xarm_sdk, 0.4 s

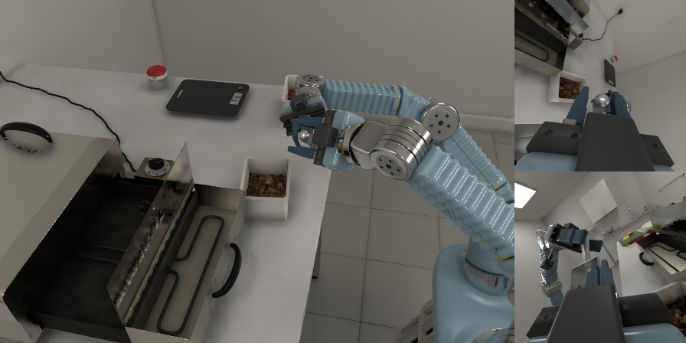R 571 41 1067, -9 98 15, 92 14 -38, 6. L 563 100 1115, 76 -52 -39, -12 -71 70, 42. Camera 450 804 1668, 20 -72 -67, -97 -23 -5
right.set_servo_cartesian([571.1, 41.0, 1066.9, -67.7, -66.1, -15.4])
right.set_gripper_position(56)
left.set_servo_cartesian([562.9, 99.8, 1115.3, 119.6, -37.0, 36.9])
left.set_gripper_position(380)

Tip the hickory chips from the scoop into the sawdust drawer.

right.set_servo_cartesian([571.2, 41.2, 1067.0, -67.7, -66.0, -15.5])
right.set_gripper_position(0)
left.set_servo_cartesian([563.5, 99.5, 1115.7, 119.5, -37.0, 37.0])
left.set_gripper_position(0)
